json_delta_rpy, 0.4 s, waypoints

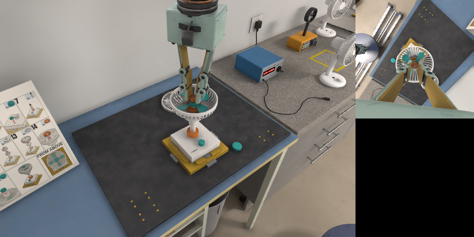R 493 -682 242, 0 0 -100, 50 -87 0, 21. Camera 850 -235 689, -40 -60 -69, -82 57 -2

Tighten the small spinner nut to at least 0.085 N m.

{"arm": {"position": {"x": 0.1, "y": 0.5, "z": -1.8}, "rotation": {"roll": 0.0, "pitch": 0.1, "yaw": -12.7}, "grip": 0.09}}
